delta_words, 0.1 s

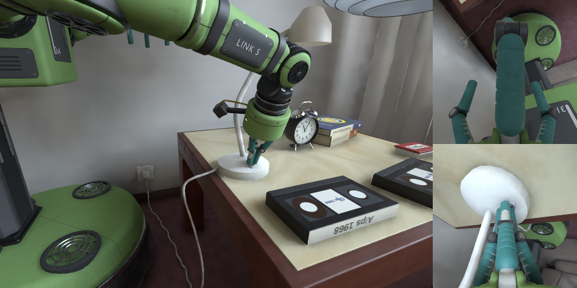R 84 195 467, -12 91 40, 26 42 -87, 2. L -202 -71 702, 0 100 0, 35 0 -94, 101. Camera 690, 0 32 95, 100 0 0

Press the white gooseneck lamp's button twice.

R right 2 up 34 near 10 open 10 L right 1 down 1 tipaway 0 close 40
